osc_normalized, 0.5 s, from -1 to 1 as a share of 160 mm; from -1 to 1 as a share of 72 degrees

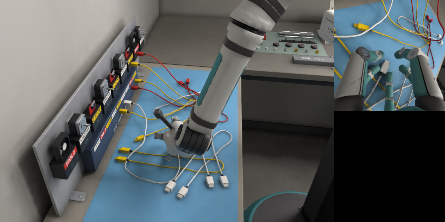R 602 -22 37, 5 -74 -67, -96 14 -23, 49, tips 0 -33 147, 31 -10 147, 19 26 147, -19 26 147, -31 -10 147. Camera 723 708 688, -10 -80 -59, -99 14 -1

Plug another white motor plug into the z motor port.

[-0.002, 0.016, -0.064, 0.000, 0.000, 0.000, 0.69, 0.000, 0.088, 0.000, -0.072, 0.020, 0.001, -0.049, -0.071, 0.000, 0.055, -0.070, -0.001, 0.084, 0.030, -0.003]
